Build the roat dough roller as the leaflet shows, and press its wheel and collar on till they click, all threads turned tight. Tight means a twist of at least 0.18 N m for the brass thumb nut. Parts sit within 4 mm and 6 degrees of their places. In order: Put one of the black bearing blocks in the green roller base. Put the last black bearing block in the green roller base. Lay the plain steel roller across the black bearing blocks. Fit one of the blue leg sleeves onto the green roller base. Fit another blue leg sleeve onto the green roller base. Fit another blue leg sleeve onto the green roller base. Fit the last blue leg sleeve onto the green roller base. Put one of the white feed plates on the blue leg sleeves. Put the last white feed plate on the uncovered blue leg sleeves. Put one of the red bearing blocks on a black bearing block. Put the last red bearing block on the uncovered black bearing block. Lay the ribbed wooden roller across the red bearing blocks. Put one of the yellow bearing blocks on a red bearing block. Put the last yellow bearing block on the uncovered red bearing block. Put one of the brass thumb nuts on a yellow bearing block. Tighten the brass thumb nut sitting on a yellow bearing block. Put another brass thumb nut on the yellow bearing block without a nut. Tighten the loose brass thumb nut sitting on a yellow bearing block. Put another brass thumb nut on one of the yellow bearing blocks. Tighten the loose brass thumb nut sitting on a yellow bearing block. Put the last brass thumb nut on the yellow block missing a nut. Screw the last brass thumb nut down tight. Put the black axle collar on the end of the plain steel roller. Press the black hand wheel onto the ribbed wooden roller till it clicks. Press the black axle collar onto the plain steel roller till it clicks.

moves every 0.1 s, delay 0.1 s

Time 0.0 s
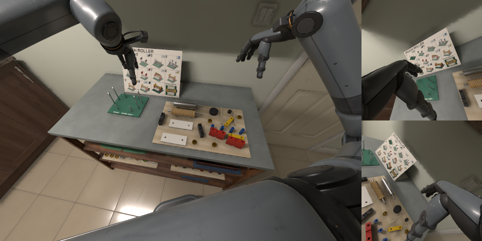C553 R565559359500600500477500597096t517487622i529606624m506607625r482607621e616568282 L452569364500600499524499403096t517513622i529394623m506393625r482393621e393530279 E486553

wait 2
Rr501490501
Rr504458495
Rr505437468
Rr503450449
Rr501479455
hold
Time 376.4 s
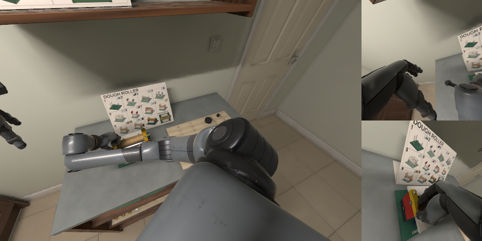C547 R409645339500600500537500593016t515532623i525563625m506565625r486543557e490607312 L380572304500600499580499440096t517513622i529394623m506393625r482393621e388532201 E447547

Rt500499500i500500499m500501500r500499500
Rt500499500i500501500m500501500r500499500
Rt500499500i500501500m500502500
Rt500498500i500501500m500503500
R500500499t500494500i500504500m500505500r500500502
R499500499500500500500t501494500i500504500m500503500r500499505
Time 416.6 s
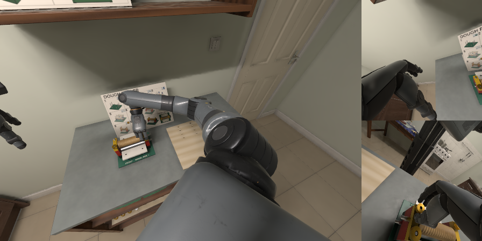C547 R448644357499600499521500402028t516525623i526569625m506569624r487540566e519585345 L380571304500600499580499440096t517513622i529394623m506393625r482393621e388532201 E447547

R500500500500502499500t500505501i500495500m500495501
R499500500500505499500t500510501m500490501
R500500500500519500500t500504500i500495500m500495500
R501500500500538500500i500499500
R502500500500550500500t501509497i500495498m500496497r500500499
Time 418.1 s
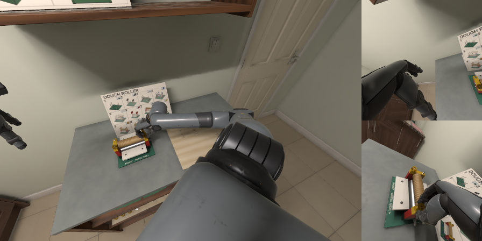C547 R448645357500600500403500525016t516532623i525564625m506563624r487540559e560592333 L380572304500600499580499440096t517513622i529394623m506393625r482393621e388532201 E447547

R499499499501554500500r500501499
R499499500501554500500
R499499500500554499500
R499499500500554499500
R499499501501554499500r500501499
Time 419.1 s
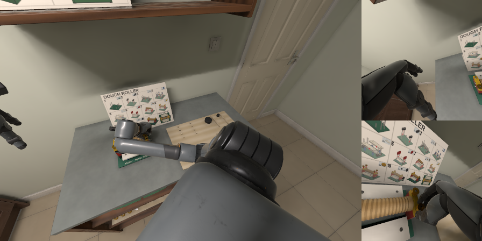C547 R448645357499600499533501594016t516531623i525564624m506562624r486543556e526619312 L380572304500600499580499440096t517513622i529394623m506393625r482393621e388532201 E447547

R500499500
hold
hold
R501498500
hold
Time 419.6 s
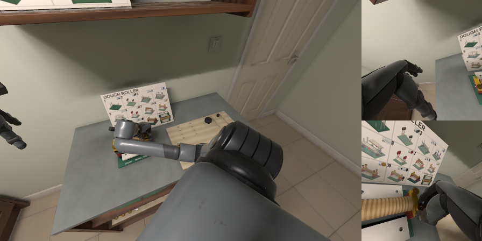C547 R448645356500600499533501594016t516531623i525564625m506562624r486543556e525619312 L380572304500600499580499440096t517513622i529394623m506393625r482393621e388532201 E447547

hold
hold
R500498500500497500500t502517495i499490497m500492497
R501498500500491500500t501508498i500496499m500496499
R501498500500474501500t500499500i500501500m500501500
R501498500500457501500i500501500
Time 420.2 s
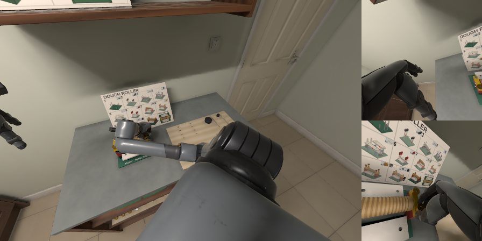C547 R448645357500600499527501596016t517531623i525564625m506562625r486543556e527619312 L380572304500600499580499440096t517513622i529394623m506393625r482393621e388532201 E447547

R501499499501448500500t500499500i500502500m500502500e553481520
R501499499500446500500t500499500i500502500m500502500
R501500500500446500500t500497500i500504500m500504500
R501501500500447501500t500496500i500504500m500505500r500498505
R501501500499447501500i500502500r500499505
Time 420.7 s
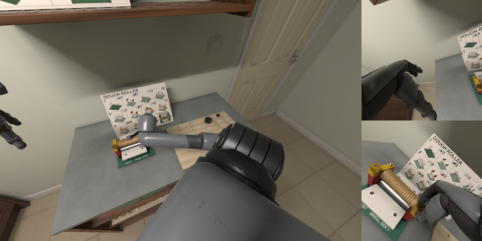C547 R448644357501600500440500580023t517527624i525568625m506566625r486543556e551608322 L380571304500600499580499440096t517513622i529394623m506393625r482393621e388532201 E447547

R501500500499447501500r500499505
R501499501499448501500r500499506
R501500502499450500500
R500500502499452500500r500500504
R499499501499452501500
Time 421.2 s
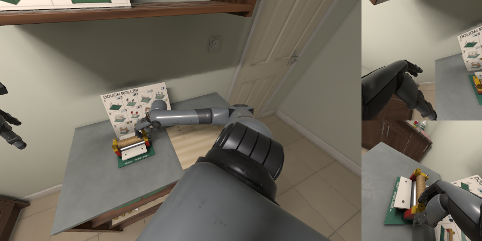C547 R448645357501600501400501494029t517524624i526570625m506570625r487540565e558585338 L380571304500600499580499440096t517513622i529394623m506393625r482393621e388532201 E447547

R499498500499450501500r500500501
R500499500499448500500
R499499500499447500500
R499500500499446500500
R499500499500446500500
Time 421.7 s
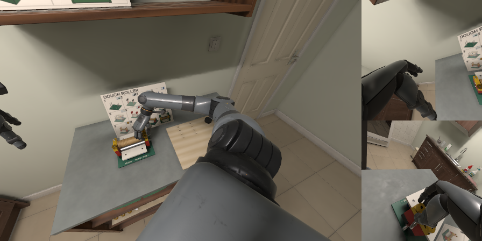C547 R448644357499600500447500415029t517524624i526570625m506570625r487540567e538584345 L380571304500600499580500440096t517513622i529394623m506393625r482393621e388532201 E447547

R499499499500446499500
R499499499500460499500
R499499499500482499500
hold
hold
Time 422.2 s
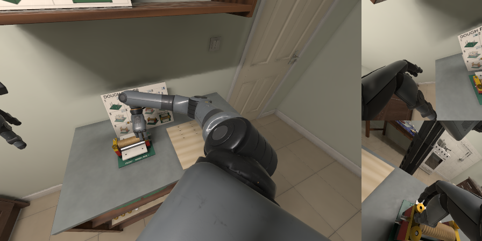C547 R448644357499600499520500402029t517524624i526570625m506570625r487540567e519584346 L380572304500600499580499440096t517513622i529394623m506393625r482393621e388532201 E447547

R501500500
hold
hold
R500501499
hold
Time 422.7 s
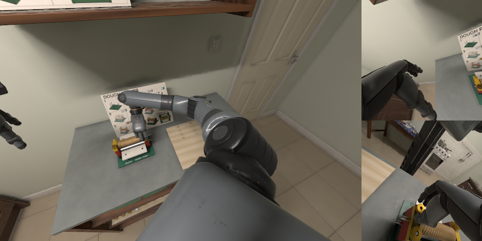C547 R448644357499600499520500402029t517524624i526570625m506570625r487540567e518584346 L380571304500600499580499440096t517513622i529394623m506393625r482393621e388532201 E447547

hold
R500500500
hold
Rt500504500i500496500m500496500
R500500500500503500500t500509500i499491500m500490500
R500500500500510500500t500505500i499495500m500494500
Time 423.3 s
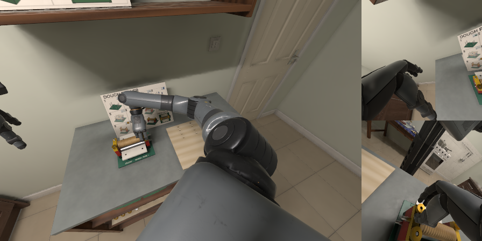C547 R448645357499600499520499402027t517525624i526569625m506569625r487540567e518584346 L380571304500600499580499440096t517513622i529394623m506393625r482393621e388532201 E447547

R501500500500528500500i499494500m500494500
R501500500500545500500t501505498i500497499m500497498
R502500500500552500500t502514496i499493498m500494497r500500497
R502500500500553500500t502521493i499490496m500491495e552498495
R501500500500554500500t503521493r500500497
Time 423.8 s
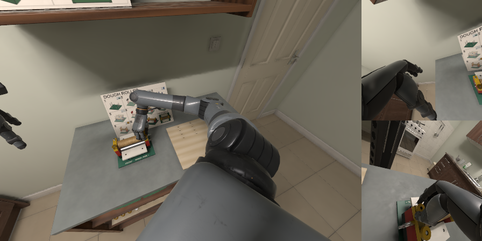C547 R448645357500600500462500407017t516530623i525563625m506563625r487540566e533586345 L380571304500600499580499440096t517513622i529394623m506393625r482393621e388532201 E447547

R501499500500553500500r500500497
R501499499500551501500t503519494i499489497r500500497
R501500499500549501500m500490496r500500497e533509482
R500499499500548501500r500500497e525523476
R500499498500549501500
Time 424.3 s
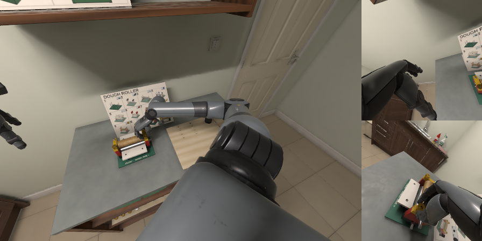C547 R448645357500600500402500479016t516531623i525564625m506563624r487540561e556585339 L380572304500600499580499440096t517513622i529394623m506393625r482393621e388532201 E447547

R499499498501550500500t504518494i499489496r500501497
R499499499501552500500
R499499499501554500500
R499499499500554500500r500501499
R499499499500554500500
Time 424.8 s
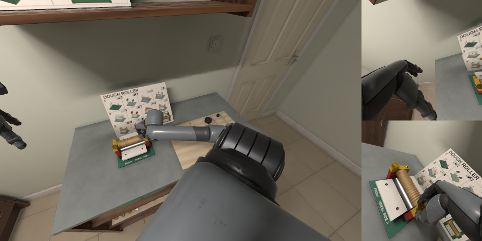C547 R448645357499600500427500568016t517531623i525564625m506563624r487541557e555605324 L380572304500600499580499440096t517513622i529394623m506393625r482393621e388532201 E447547

R499499499501554499500
R499499500500554499500e446521482
R499499500500553499500
R499498499500538498500
R500498499500517498500
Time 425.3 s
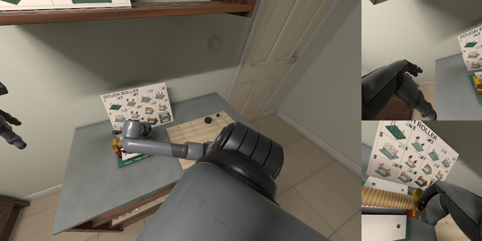C547 R448645357498600499519501598016t517531623i525563624m506562624r486542557e530619312 L380572304500600499580499440096t517513622i529394623m506393625r482393621e388532201 E447547

hold
R500498499501500500500
hold
Rt502517494i499490497m500492497r500501500
R500499499500498500500t501508498i500495499m500496499
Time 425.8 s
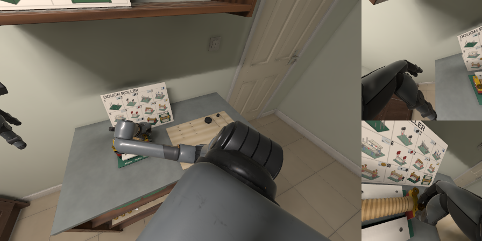C547 R448645356499600500533500594016t517531623i525563624m506562624r486542557e525620310 L380572304500600499580499440096t517513622i529394623m506393625r482393621e388532201 E447547

R500499499500494500500t500499500i500501500m500500499r500499500
R501499499500479500500t500499500m500501500r500499500
R501499500500461500500t500498500i500501500m500501500e542490516
R501499500500450500500t500498500i500502500m500502500
R501500499500447500500t500496500i500503500m500503500
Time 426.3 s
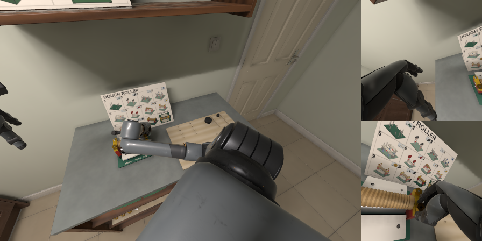C547 R448645357500600500502500600020t517529623i525566625m506564625r487542556e535618314 L380572304500600499580499440096t517513622i529394623m506393625r482393621e388532201 E447547

R502500499500447501500t499496500i500503500m500505500r500499504
R501500500500446501500i500502500r500498506e541465524
R501500501500446501500m500502500r500499508
R501500501499447500500
R501499502499449500500r500500504
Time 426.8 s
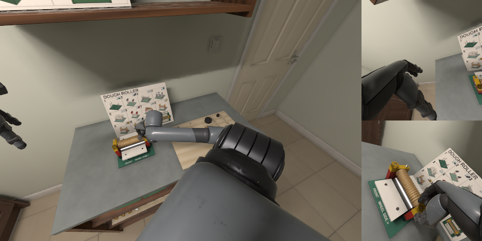C547 R448645357500600501416500554029t517524623i526569625m506570625r487540563e557601326 L380571304500600500580499440096t517513622i529394623m506393625r482393621e388532201 E447547

R501499502500451501500
R501499502500452501500e485472524
R500499503499452500500
R499499502499451500500
R498498501499448500500
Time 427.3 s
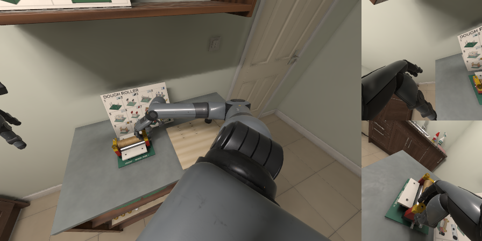C547 R448645357500600501407501464029t517524623i526569625m506570625r487540566e554583341 L380571304500600499580499440096t517513622i529394623m506393625r482393621e388532201 E447547

R499499500499447500500
R499499500499446500500
R499499499500446499500
R498499499500446499500
R499499500500455499500
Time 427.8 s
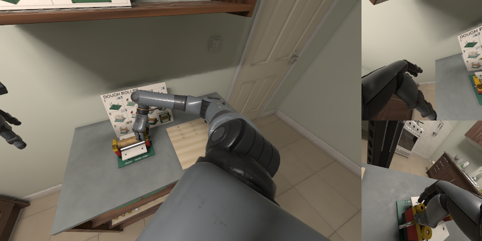C547 R448645357499600500479500402029t517524623i526569625m506570625r487540567e529585346 L380571304500600499580499440096t517513622i529394623m506393625r482393621e388532201 E447547

R500499500500475499500
R500499500500492499500
hold
R501500500
hold
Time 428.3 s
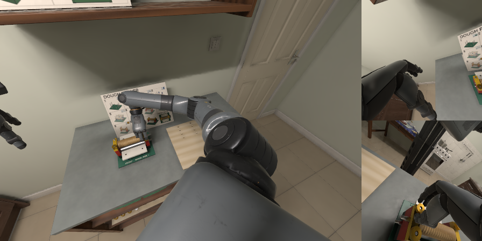C547 R448645357499600499521500402029t517524623i526569625m506570625r487540567e518584346 L380571304500600499580499440096t517513622i529394623m506393625r482393621e388532201 E447547

Rt500501500i500498500m500498500
R500500500500503500500t500507500i499494500m500492500
R500500500500507500500t500510500m500495500
R501500499500522500500t500504500i499494500m500494500
R501500499500541500500i500498499m500498499
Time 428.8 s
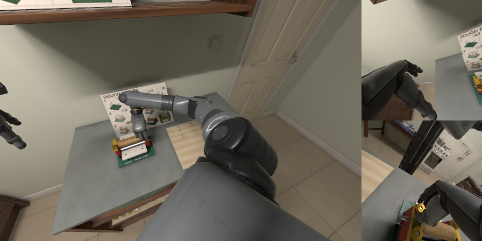C547 R448645357499600500516500401020t516529624i525565625m506565625r487540567e520584346 L380571304500600499580499440096t517513622i529394623m506393625r482393621e388532201 E447547

R502500500500551500500t502509497i500495498m500494497r500500498e547501499
R502499500500553500500t502518494i499492497m500492496r500500497
R501499500499553501500t503520493i499490497m500490495r500500497
R501499500500553501500t503518494m500489496r500500497
R501499500500552500500i499490497r500500497
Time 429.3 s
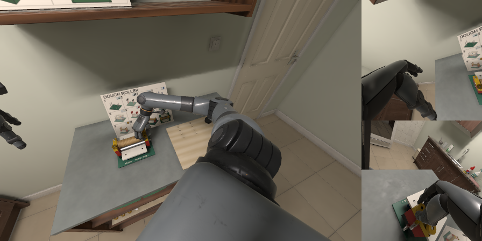C547 R448645357500600500433500425016t516531623i525563624m506564624r487540564e543585344 L380571304500600499580499440096t517513622i529394623m506393625r482393621e388532201 E447547

R500499499500550500500i499489497r500500497e534505484
R500499499500549501500m500488495r500500497e527518478
R500499499500549501500
R500499499501549500500r500501498e508536471
R500499499501551500500
